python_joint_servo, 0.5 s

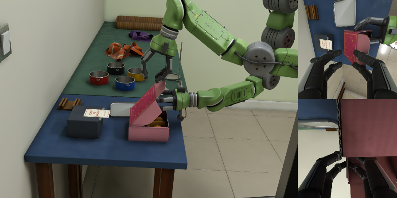R joints -27 -9 8 90 -79 -37 9, 608 -85 99, 99 -10 -3, 10 99 0, 0, tips 19 -8 145, 18 5 145, -18 6 145, -18 -6 145. L joints -24 20 58 45 44 -135 64, 619 -19 227, 30 -3 -95, -94 13 -30, 27, tips 19 22 147, 18 -21 147, -18 -21 147, -18 22 147. Torso joints 700. Base. Camera 821 1095 652, -16 -90 -42, -99 15 5
right.servo_j([-0.463, -0.165, 0.144, 1.570, -1.377, -0.654, 0.154])
right.gripper.move(0.000)
right.move_thumb(0.019, -0.008, 0.145)
right.move_index(0.018, 0.005, 0.145)
right.move_middle(-0.018, 0.006, 0.145)
right.move_ring(-0.018, -0.006, 0.145)
left.servo_j([-0.426, 0.355, 1.018, 0.778, 0.774, -2.356, 1.125])
left.gripper.move(0.027)
left.move_thumb(0.019, 0.022, 0.147)
left.move_index(0.018, -0.021, 0.147)
left.move_middle(-0.018, -0.021, 0.147)
left.move_ring(-0.018, 0.022, 0.147)
torso.move(0.700)
base.move(0.000, 0.000, 0.000)

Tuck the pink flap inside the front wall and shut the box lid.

right.servo_j([-0.461, -0.161, 0.141, 1.567, -1.387, -0.651, 0.161])
right.move_thumb(0.019, 0.001, 0.142)
right.move_index(0.018, -0.010, 0.138)
right.move_middle(-0.018, -0.011, 0.136)
right.move_ring(-0.018, 0.013, 0.135)
left.servo_j([-0.411, 0.360, 1.008, 0.665, 0.859, -2.394, 1.168])
